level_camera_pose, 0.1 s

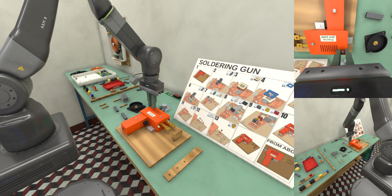R 6 325 547, 0 100 1, -69 -1 73, 14. Base. Camera 402, -3 47 88, 100 5 0
R502581387500600501431499573014 B500500500

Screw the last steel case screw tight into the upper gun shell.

R502581387500600500419499558014
